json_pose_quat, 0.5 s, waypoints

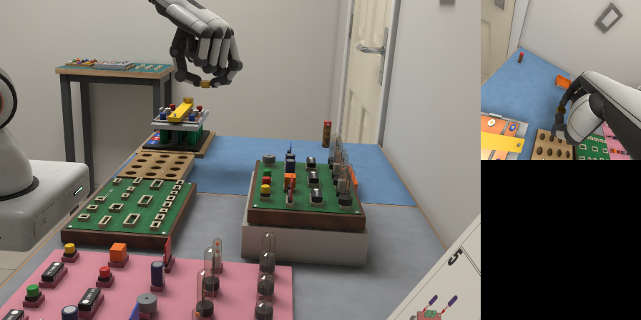R 454 141 162, 2 -1 -100, 97 -23 2, 9, tips 24 44 154, 25 85 156, 9 64 89, -14 61 79, -31 59 73. Base. Camera 610 -862 338, -8 95 -31, 100 9 4
{"arm": {"position": [0.454, 0.141, 0.162], "rotation": [0.010, 0.783, 0.622, 0.007], "gripper": 0.009, "thumb": [0.024, 0.044, 0.154], "index": [0.025, 0.085, 0.156], "middle": [0.009, 0.064, 0.089], "ring": [-0.014, 0.061, 0.079], "little": [-0.031, 0.059, 0.073]}, "base": [0.000, 0.000, 0.000]}

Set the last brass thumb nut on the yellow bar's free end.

{"arm": {"position": [0.375, 0.196, 0.120], "rotation": [-0.001, 0.745, 0.667, 0.000], "gripper": 0.000, "thumb": [0.025, 0.049, 0.152], "index": [0.026, 0.079, 0.154], "ring": [-0.014, 0.062, 0.079], "little": [-0.030, 0.058, 0.073]}}
